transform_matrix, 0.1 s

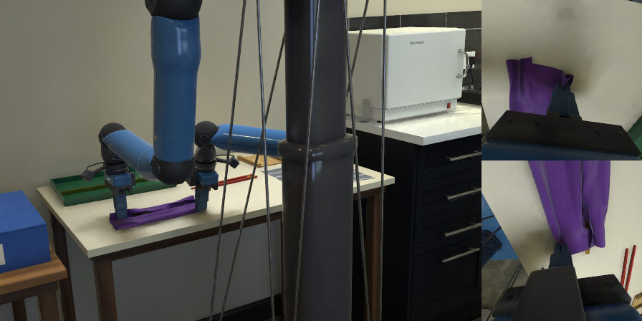R 328 -5 21, 25 -5 -97, 95 -20 26, 2. L 449 186 15, 0 0 -100, 98 -20 0, 3. Base. Camera -932 917 568, 73 -63 -26, -66 -75 -4
right matrix: 0.204 0.946 0.251 0.328 0.979 -0.197 -0.054 -0.005 -0.002 0.256 -0.967 0.021; gripper: 0.002
left matrix: 0.201 0.980 -0.001 0.449 0.980 -0.201 -0.002 0.186 -0.002 -0.001 -1.000 0.015; gripper: 0.003
base: 0.000 0.000 0.000

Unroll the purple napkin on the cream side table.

right gripper: 0.000
left matrix: 0.201 0.980 -0.001 0.450 0.980 -0.201 -0.002 0.186 -0.002 0.000 -1.000 0.019; gripper: 0.004
